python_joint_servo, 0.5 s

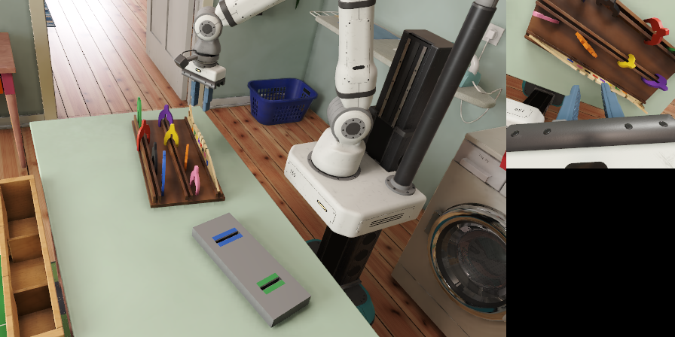R joints 28 9 118 0 53 -57, 430 -199 204, 0 0 -100, 49 -87 0, 30. Torso joints 440. Camera 876 767 770, -46 -67 -58, -87 46 16
arm.servo_j([0.490, 0.160, 2.053, -0.008, 0.930, -0.995])
arm.gripper.move(0.030)
torso.move(0.440)

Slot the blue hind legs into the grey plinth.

arm.servo_j([0.328, 0.267, 1.954, -0.008, 0.923, -1.200])
